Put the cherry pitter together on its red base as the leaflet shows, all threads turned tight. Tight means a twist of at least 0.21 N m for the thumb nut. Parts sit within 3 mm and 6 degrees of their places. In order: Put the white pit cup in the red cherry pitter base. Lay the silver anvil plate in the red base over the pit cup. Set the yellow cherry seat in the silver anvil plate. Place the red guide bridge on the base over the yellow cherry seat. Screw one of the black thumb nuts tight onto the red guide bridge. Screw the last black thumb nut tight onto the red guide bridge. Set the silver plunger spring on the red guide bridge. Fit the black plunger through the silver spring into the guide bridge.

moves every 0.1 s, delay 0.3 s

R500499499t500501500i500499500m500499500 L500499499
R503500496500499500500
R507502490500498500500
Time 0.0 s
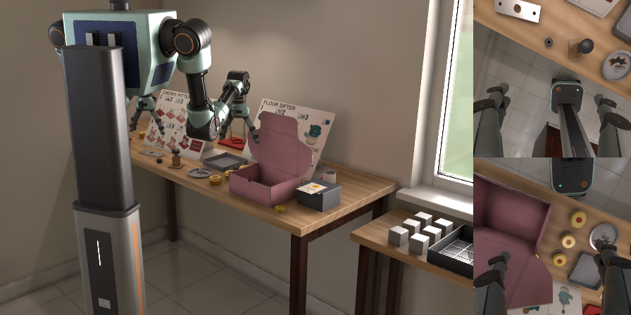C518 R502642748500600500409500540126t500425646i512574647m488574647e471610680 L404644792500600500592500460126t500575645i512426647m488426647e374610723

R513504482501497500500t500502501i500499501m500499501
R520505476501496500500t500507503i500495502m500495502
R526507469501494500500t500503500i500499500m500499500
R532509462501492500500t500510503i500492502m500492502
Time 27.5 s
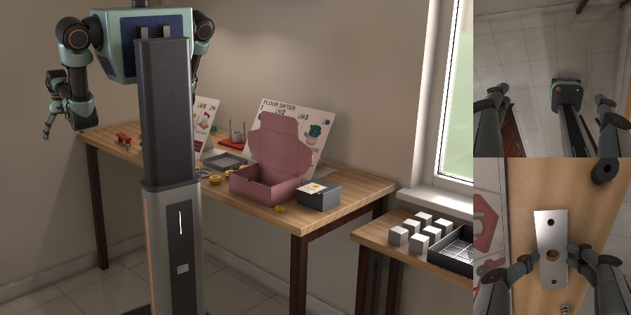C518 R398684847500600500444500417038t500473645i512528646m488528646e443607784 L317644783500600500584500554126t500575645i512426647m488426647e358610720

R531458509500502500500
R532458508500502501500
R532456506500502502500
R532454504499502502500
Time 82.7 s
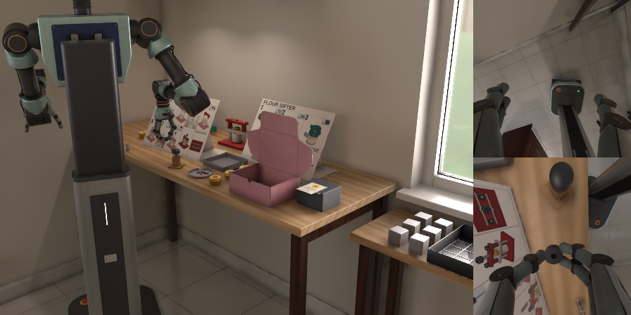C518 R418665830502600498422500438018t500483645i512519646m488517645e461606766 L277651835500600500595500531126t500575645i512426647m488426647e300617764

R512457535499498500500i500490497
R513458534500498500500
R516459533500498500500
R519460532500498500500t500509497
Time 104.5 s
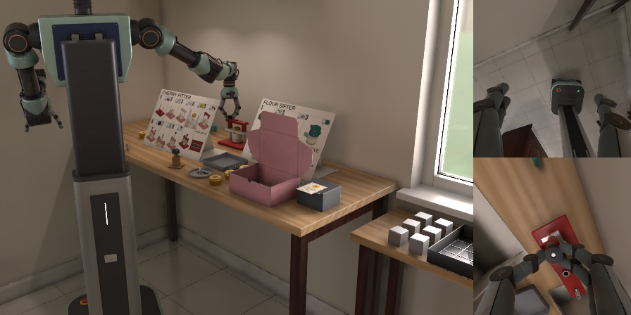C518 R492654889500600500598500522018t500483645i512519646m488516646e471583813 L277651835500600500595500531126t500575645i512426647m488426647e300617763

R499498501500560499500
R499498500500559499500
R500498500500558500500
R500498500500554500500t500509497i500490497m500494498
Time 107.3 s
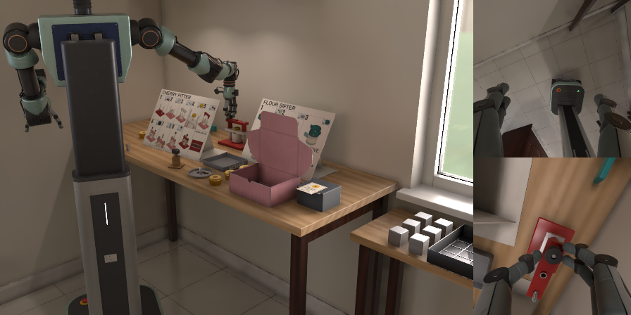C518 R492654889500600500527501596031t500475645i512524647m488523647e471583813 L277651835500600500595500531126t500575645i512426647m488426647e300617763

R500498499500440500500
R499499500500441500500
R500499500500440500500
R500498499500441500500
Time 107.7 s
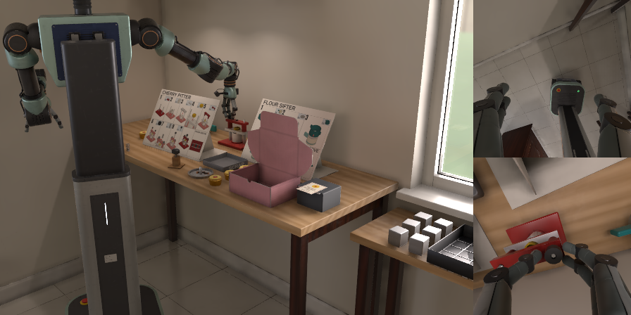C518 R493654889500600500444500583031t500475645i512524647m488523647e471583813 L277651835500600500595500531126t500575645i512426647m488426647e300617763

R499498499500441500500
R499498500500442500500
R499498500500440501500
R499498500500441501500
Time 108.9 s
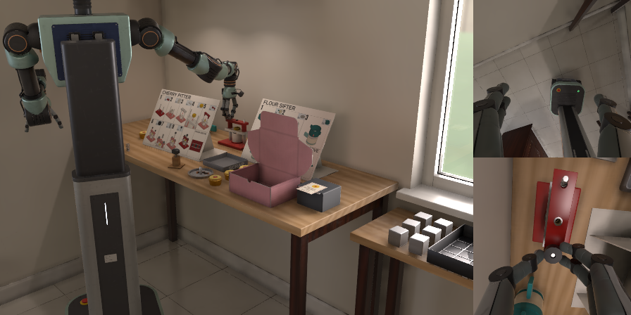C518 R492654890500600500443500418021t500480646i512519647m488517647e470583814 L277651835500600500595500531126t500575645i512426647m488426647e300617763

R500498498500546499500t500509497i500490497m500491497
R500498498500557499500t500511495i500489496m500490496
R500498497500560500500t500513495i500488496m500489496
R500498497500560500500
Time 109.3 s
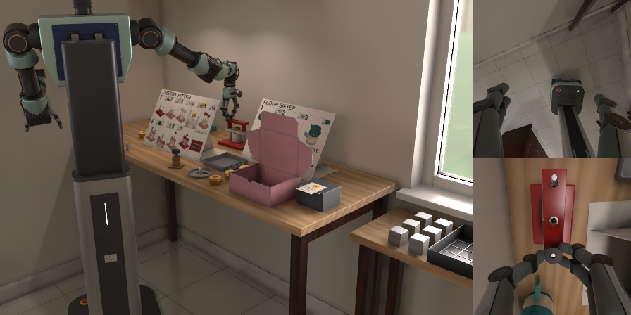C518 R492654890500600499426500433018t500482644i512518646m488516646e470583814 L277651835500600500595500531126t500575645i512426647m488426647e300617763

R500497497500559500500t500514495i500488496m500489496
R499497497500560499500
R499497497500559499500
R498497496500558500500
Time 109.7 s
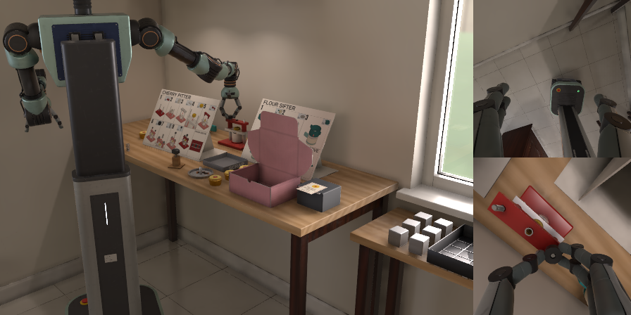C518 R493654889500600500401500512017t500482644i512517646m488515646e470583814 L277651835500600500595500531126t500575645i512426647m488426647e300617763

R498498496500559500500
R497498497500561500500t500511496i500490497m500491497
R497498497500559500500t500512496m500490497
R497498497500558500500t500511496
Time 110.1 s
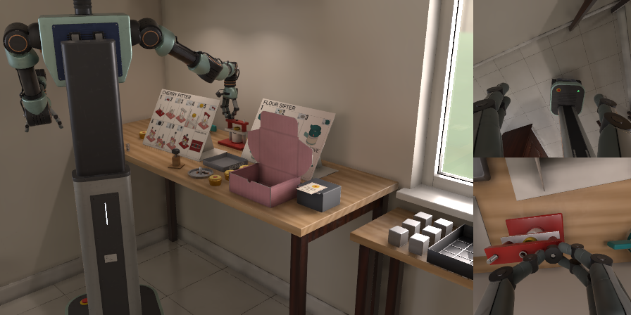C518 R493654889500600500435500576017t500482645i512517646m488515646e471583813 L277651835500600500595500531126t500575645i512426647m488426647e300617763

R496498498500559500500m500491497
R496498498500559500500t500510496
R496498499500559500500t500509497i500490497
R497498499500558500500t500508497i500491497m500492497
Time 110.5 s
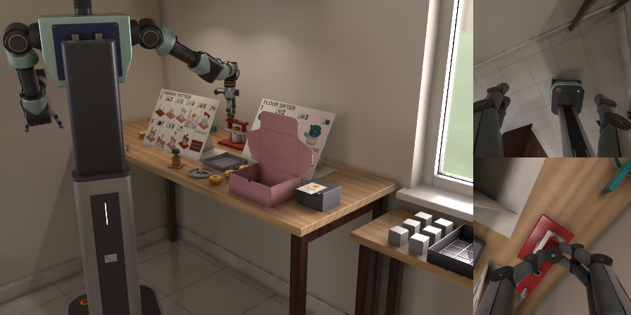C518 R492654889500600500517500598017t500482645i512518646m488516646e471583813 L277651835500600500595500531126t500575645i512426647m488426647e300617763

R497498499500560500500
R497498500500560500500
R497498500500560500500t500508497i500492497
R497498500500559500500
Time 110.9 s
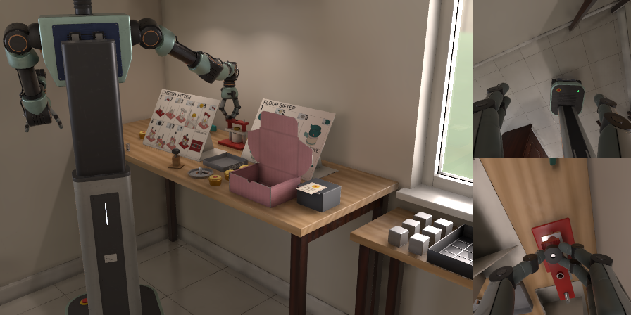C518 R492654889500600500591500542018t500482645i512518647m488516646e471583813 L277651835500600500595500531126t500575645i512426647m488426647e300617763

R498498500500558500500t500507497m500493497
R498498500500559500500
R499498500500559500500
R499498500500560499500t500509497i500490497m500492498
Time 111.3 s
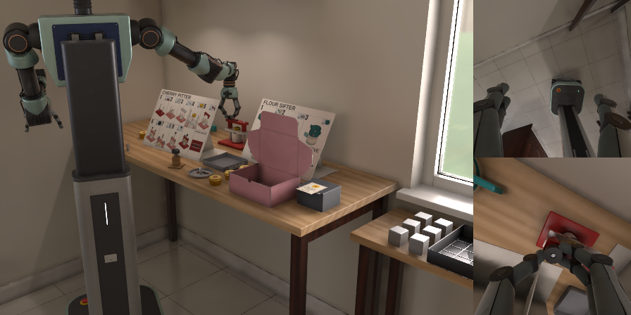C518 R492654889500600500591500458018t500482645i512518646m488516646e471583813 L277651835500600500595500531126t500575645i512426647m488426647e300617763

R499498500500554499500t500507498i500492498m500493498
R499498500500536500500t500502499i500498499m500498499
R499498500500514500500t500499500i500501500m500501500
Rt500498500i500502500m500502500
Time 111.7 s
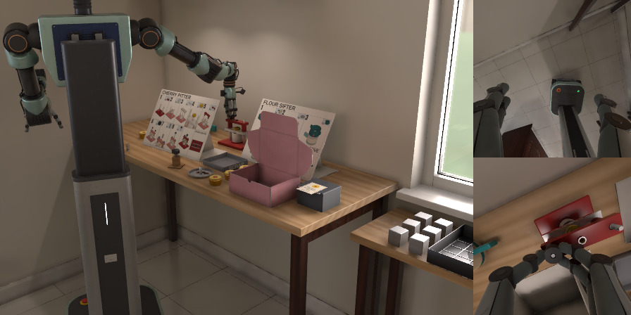C518 R492654890500600500528500404018t500482645i512518646m488516646e470583814 L277651835500600500595500531126t500575645i512426647m488426647e300617763

R499498499t500496500i500503500m500503500
Rt500496500i500503500m500503500
hold
R499498498500496500500t500499500
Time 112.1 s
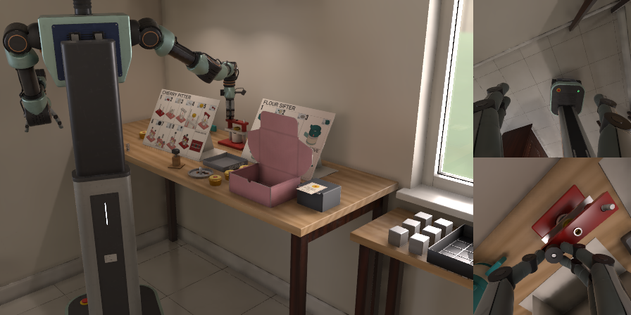C518 R492654890500600499507499400021t500481645i512520647m488518647e469583815 L277651835500600500595500531126t500575645i512426647m488426647e300617763

R499498497500475500500
R498499497501453500500t500499500m500502499
R498499497501442501500m500502500
R499498497500439500500m500502500
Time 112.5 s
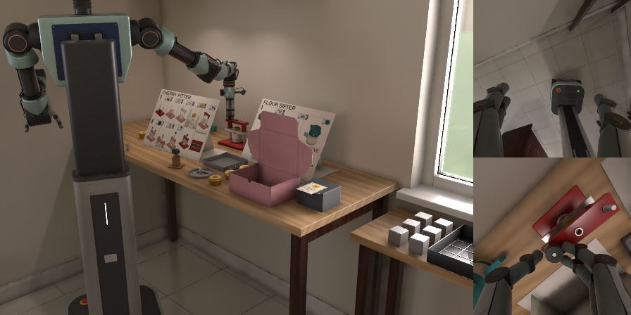C518 R492654890500600499513499401028t500477645i512523647m488521647e470583815 L277651835500600500595500531126t500575645i512426647m488426647e300617763

R499498497500441500500
R499498497500441500500t500499500m500501500
R500498498500442500500
R500498497500441500500
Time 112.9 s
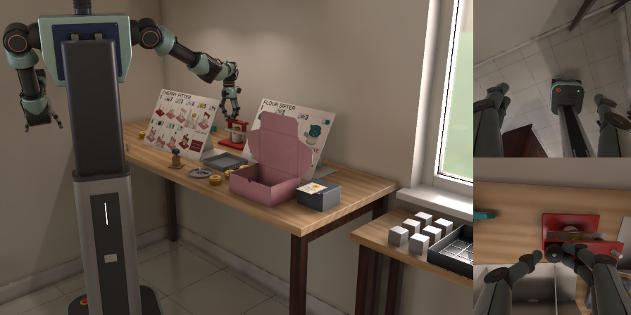C518 R491654889500600500582500443030t500476645i512523647m488522646e470583814 L277651835500600500595500531126t500575645i512426647m488426647e300617763

R500499497500442501500
R500499497500442501500
R500498498501441501500
R500498498501443500500
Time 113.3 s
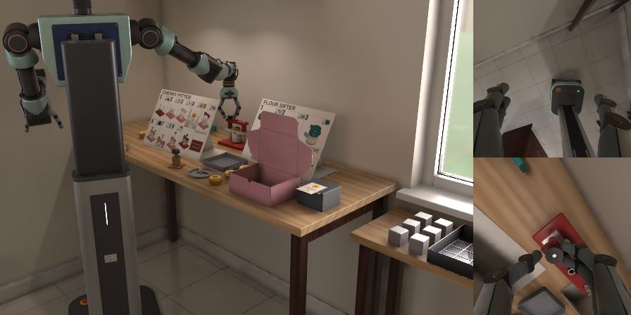C518 R491654889500600500597500523031t500476645i512523647m488523646e471583813 L277651835500600500595500531126t500575645i512426647m488426647e300617763

R501498498500442500500
R500499498500442500500
R500499499500443500500
R500498499500442500500
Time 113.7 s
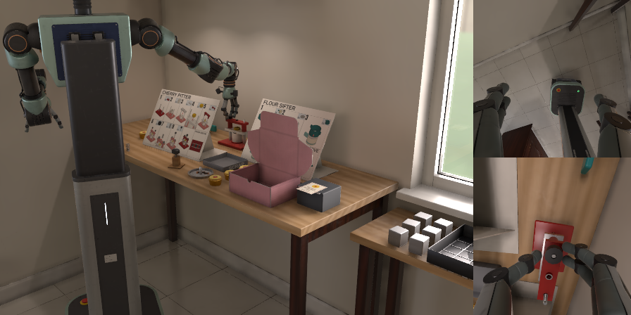C518 R492654889500600500547500588031t500476645i512523647m488523646e471583812 L277651835500600500595500531126t500575645i512426647m488426647e300617763

R500498499500443501500
R500498499500442501500
R500499499501443500500
R500499499501442500500
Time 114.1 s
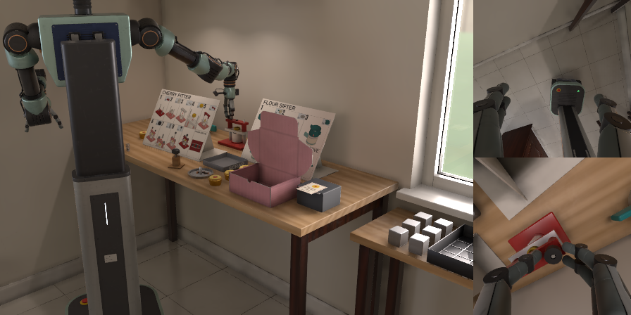C518 R492654889500600500475500597031t500476645i512523647m488523646e471583813 L277651835500600500595500531126t500575645i512426647m488426647e300617763

R500498499500443500500
R499498500500443500500
R499498500500442500500
R499498500501441500500
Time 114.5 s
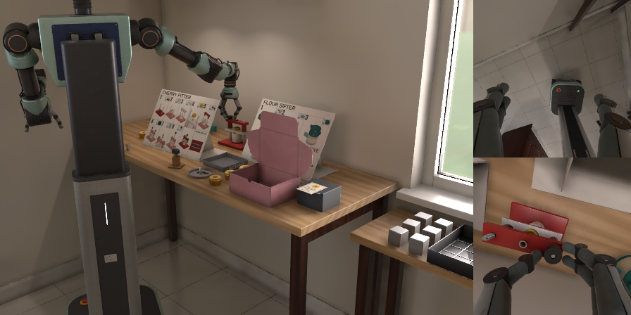C518 R493654889500600500407500536031t500476645i512523647m488523646e471583813 L277651835500600500595500531126t500575645i512426647m488426647e300617763

R498498500501442500500
R498498499500442500500
R498498499500444500500t500502500i500496499m500497500
R499499498500464500500t500504500i500494499m500495500
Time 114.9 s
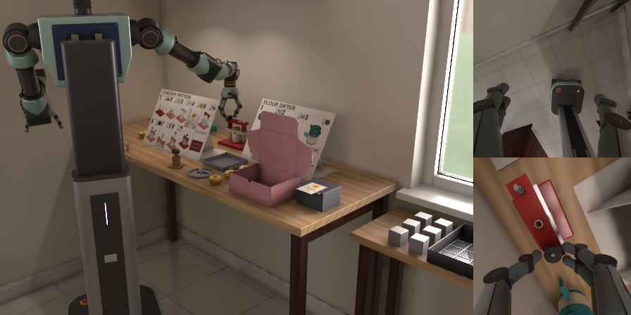C518 R493654890500600500411500455031t500476645i512523647m488523646e470583814 L277651835500600500595500531126t500575645i512426647m488426647e300617763

R499499498i500495500
Rt500504500i500496500m500495500
R499498499500500500500t500504500i500501500m500495500
Rm500495500
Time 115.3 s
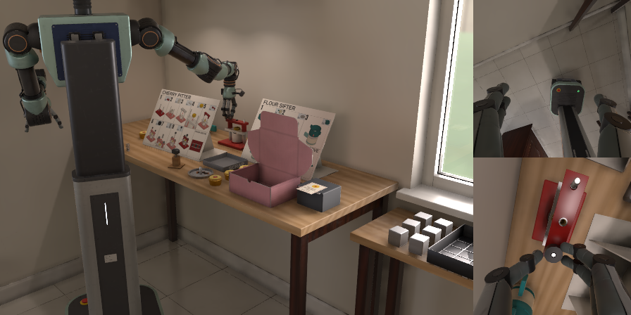C518 R492654890500600500456500410025t500478645i512520646m488520646e470583814 L277651835500600500595500531126t500575645i512426647m488426647e300617763

Rt500507498i500493498m500494498
Rt500516493i500483494m500487494
R499499498501503500500t500517492i500483494m500486494
R500499498501520500500t500518492i500483494m500486494
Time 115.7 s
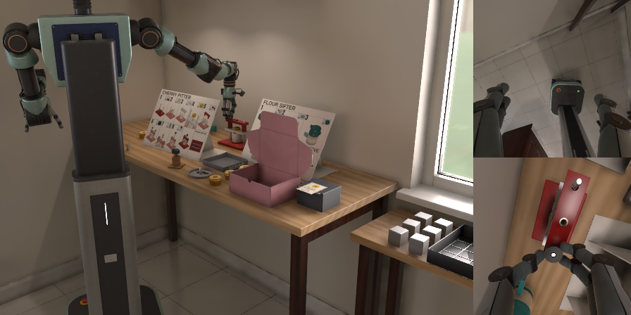C518 R492654890500600499456499410021t500481645i512520647m488517647e470583815 L277651835500600500595500531126t500575645i512426647m488426647e300617763

R500498498500541500500t500517493m500487495
R500498498500553500500
R500498498500556499500
R500498497500556499500t500519492m500486495
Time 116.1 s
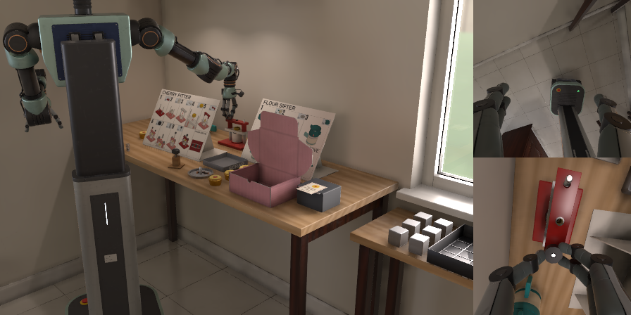C518 R492654890500600500439500421017t500482644i512517646m488515646e470583814 L277651835500600500595500531126t500575645i512426647m488426647e300617763

R500498497500557500500
R500498497500556500500t500521490i500482493m500485494
R499498496500556500500t500524488i500480492m500483493
R499498496500556500500t500525487i500479491m500482492
